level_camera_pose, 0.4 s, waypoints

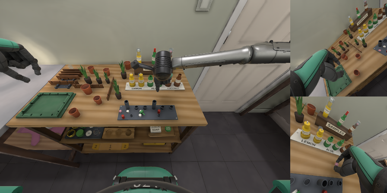R 70 355 374, 0 100 -1, 28 1 96, 3, tips 15 33 125, 16 58 125, 7 44 67, -9 41 59, -21 41 54. L -370 189 259, 0 100 0, -18 0 -98, 11, tips 14 -29 124, 15 -66 125, 7 -43 74, -10 -40 66, -21 -39 60. Base. Head 0 42. Camera 463, 0 75 66, 100 0 0
R518589344500600499528501596003t500500500i500500500m500500500r500500500l500500500 L408547315500600500482500402011t500500500i500500500m500500500r500500500l500500500 B500500500 E500500

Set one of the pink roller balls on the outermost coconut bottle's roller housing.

R545582368500600499494501600000t501506498i501494499l501499501
